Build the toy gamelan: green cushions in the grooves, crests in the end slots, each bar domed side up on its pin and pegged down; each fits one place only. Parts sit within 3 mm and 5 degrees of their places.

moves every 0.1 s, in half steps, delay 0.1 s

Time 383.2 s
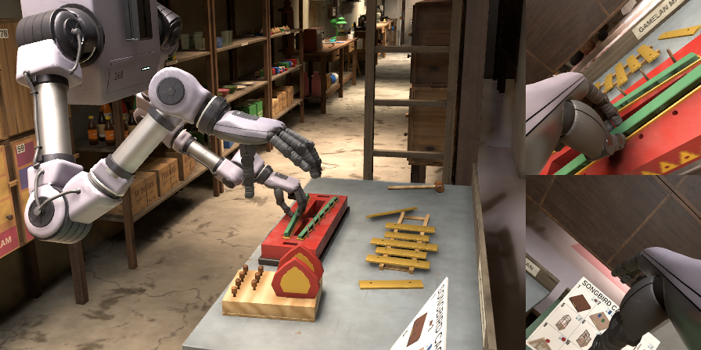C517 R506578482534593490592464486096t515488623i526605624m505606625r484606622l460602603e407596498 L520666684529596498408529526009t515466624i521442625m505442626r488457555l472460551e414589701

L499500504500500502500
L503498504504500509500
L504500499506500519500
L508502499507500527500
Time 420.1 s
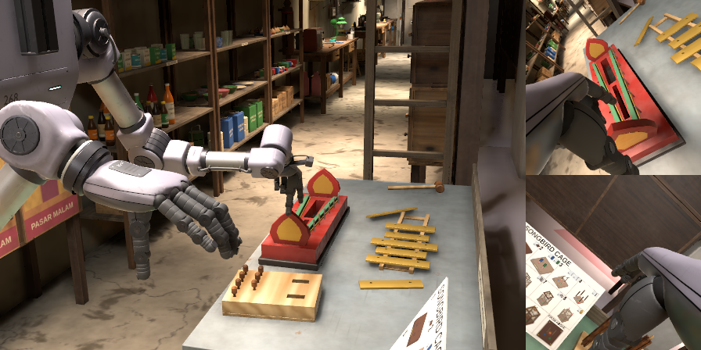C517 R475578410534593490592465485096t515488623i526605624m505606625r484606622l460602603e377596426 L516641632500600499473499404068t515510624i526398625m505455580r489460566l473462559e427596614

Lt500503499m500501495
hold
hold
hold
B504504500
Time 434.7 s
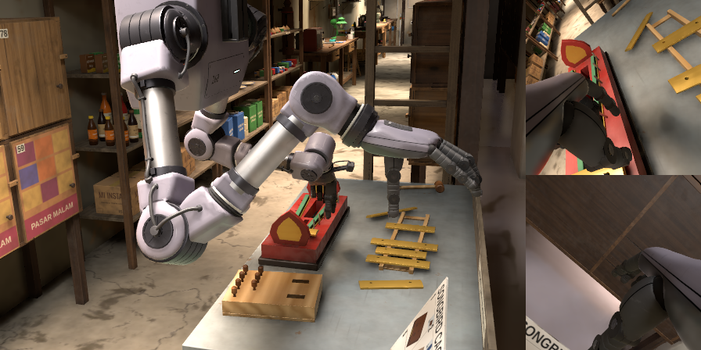C517 R559578456534593490592464485096t515488623i526605624m505606625r484606622l460602603e461596473 L549655654500600492481492402029t515484625i523423626m505456574r489460566l473462559e464601650

L604508503506500499500
L604512503506502499500
L605518505506502499500
L602522504
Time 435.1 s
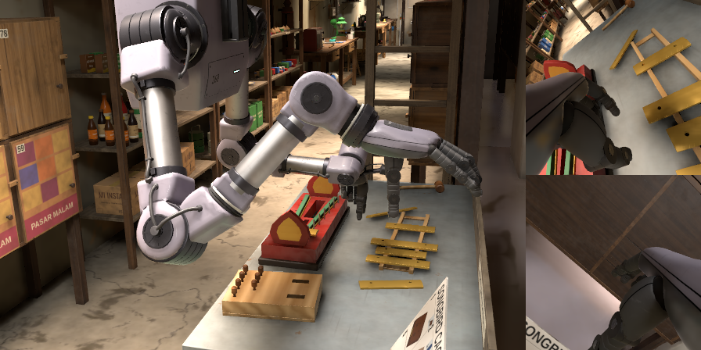C517 R559578455534593490592464485096t515488623i526605624m505606625r484606622l460602603e461596473 L571657655499600496481496402029t515484625i523423626m505456574r489460566l473462559e485606645

L598530504504500499500
L596538505506500499500
L586548502
L569554501504500497500
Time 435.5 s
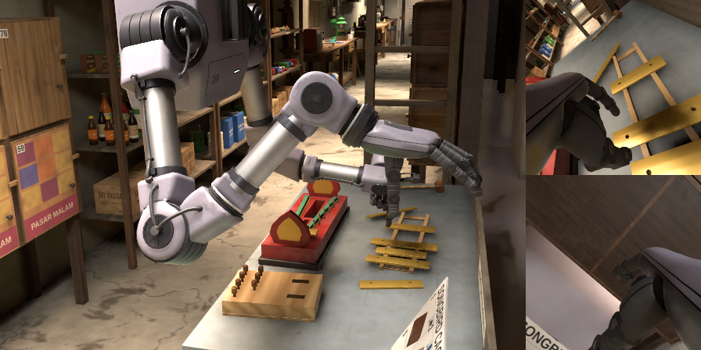C517 R559578455534593490592464485096t515488623i526605624m505606625r484606622l460602603e461596473 L591665657499600498481498402029t515484625i523423626m505456574r489460566l473462559e505605638

L541552501
L522548498502502498500
L506530499
hold
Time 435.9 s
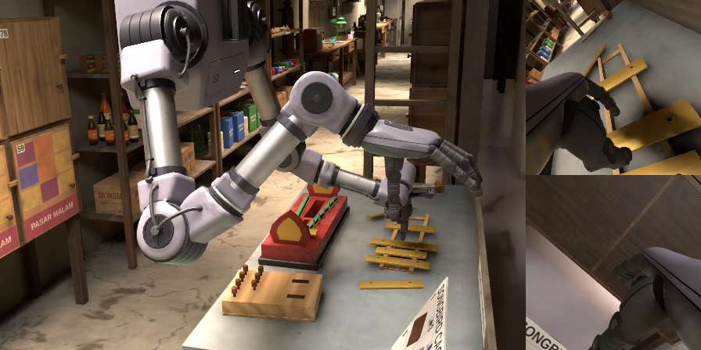C517 R559578455534593490592465485096t515488623i526605624m505606625r484606622l460602603e461596473 L597674657500600500480500402029t515484625i523423626m505456574r489460566l473462559e513604634

hold
hold
L498510500
L500520500
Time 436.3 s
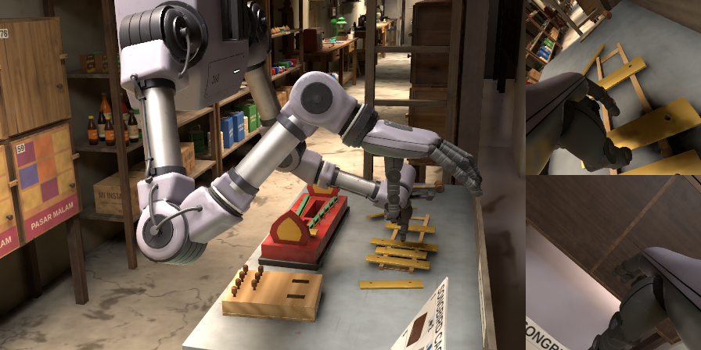C517 R559578455534593490592465485096t515488623i526605624m505606625r484606622l460602603e461596473 L597675657500600500480500402029t515484625i523423626m505456574r489460566l473462559e513604634

L500528500
L500528500
L500524500
L500518500
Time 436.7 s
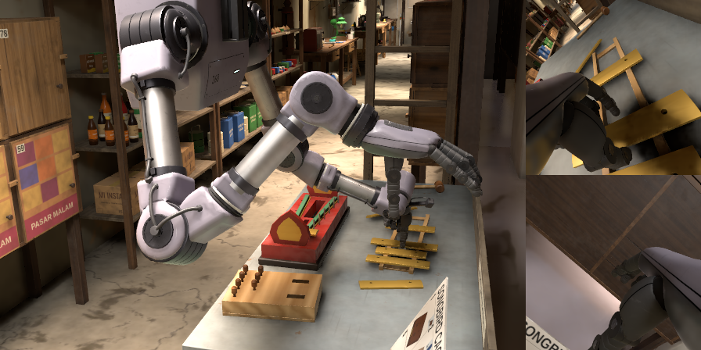C517 R559578455534593490592465485096t515488623i526605624m505606625r484606622l460602603e461596473 L597680657500600500480500402029t515484625i523423626m505456574r489460566l473462559e515604632

L500510500
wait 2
Lt500498500i500502500
Lt500495500i500505500
hold
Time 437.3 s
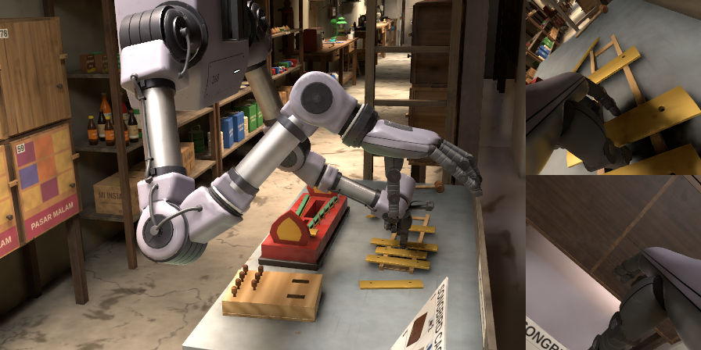C517 R559578455534593490592465485096t515488623i526605624m505606625r484606622l460602603e461596473 L597682657500600500480500402028t515483625i523424626m505456574r489460566l473462559e515603632

Lt500495500i500505500
Lt500501500i500505500
Lt500499500i500501500
Lt501486497i499513497m500500498r500500499l500500499
Lt502472492i498524491m500500497r500500497l500500497
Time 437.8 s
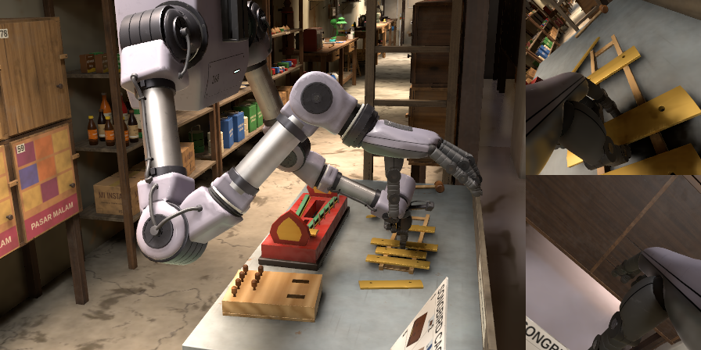C517 R559578455534593490592465485096t515488623i526605624m505606625r484606622l460602603e461596473 L597682657500600500480500402022t515480625i523430626m505456574r489460566l473462559e515603632

Lt503463487i497533485m500500497
Li497533486m500500497r500500497
Lt505465488i497533486m500500497r500500497l500500498
Lt507465488m500500497l500500498
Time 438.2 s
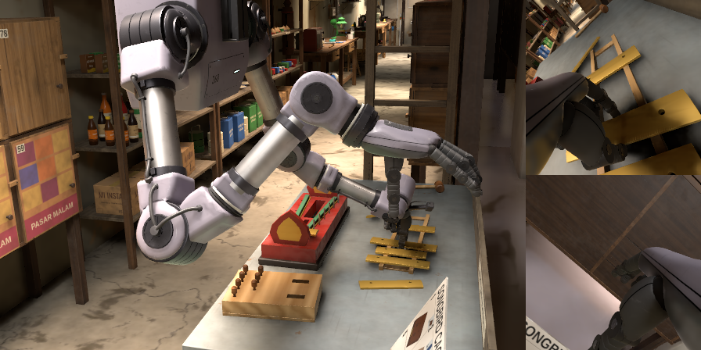C517 R559578455534593490592465485096t515488623i526605624m505606625r484606622l460602603e461596473 L597682657500600500480500402019t511478624i522431625m505456570r489460562l473462556e515603632

Lt508465488m500500497r500500497l500500498
Lt509465488m500500497r500500497l500499498
hold
Lt509465487m500500497r500499497l500499498
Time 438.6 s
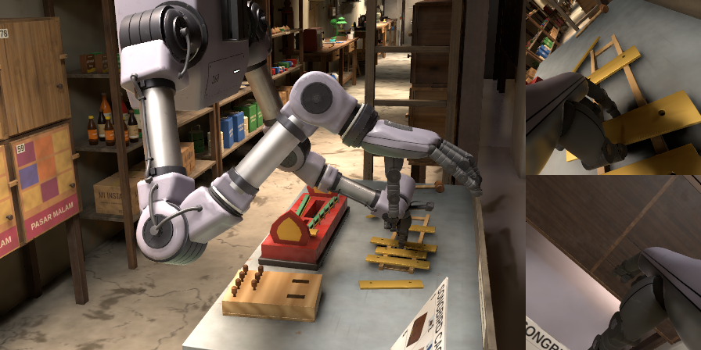C517 R559578455534593490592465485096t515488623i526605624m505606625r484606622l460602603e461596473 L597682657500600500480500402019t512478624i522431625m505456567r489460559l473462554e515603632

L502498500
hold
Li497534485m500499498r500499499l500499498
hold
